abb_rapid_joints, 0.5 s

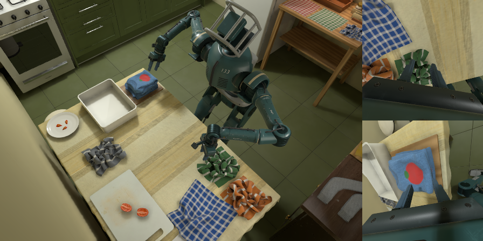R joints 96 127 -104 138 75 -58 102, 277 -440 896, 48 2 -88, -88 -3 -48, 50. L joints 103 65 -101 111 92 -80 20, 447 289 937, 13 -6 -99, -44 -90 0, 40. Torso joints 347. Base. Camera 952 732 2180, -36 -45 -82, -79 61 1
T_ROB_R: MoveAbsJ [95.6,126.7,-103.9,138.5,75.0,-58.3,102.2], vmax, fine, tool0;
T_ROB_R: g_MoveTo 49.8;
T_ROB_L: MoveAbsJ [102.6,65.1,-101.3,111.3,92.0,-80.3,19.6], vmax, fine, tool0;
T_ROB_L: g_MoveTo 40.5;
Set_torso [347.2];
Set_base [0.0,0.0,0.0];

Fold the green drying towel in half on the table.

T_ROB_R: MoveAbsJ [96.9,115.3,-87.1,135.6,90.7,-83.9,100.7], vmax, fine, tool0;
T_ROB_L: MoveAbsJ [102.2,65.1,-101.5,111.4,91.6,-79.9,19.7], vmax, fine, tool0;
Set_torso [350.4];
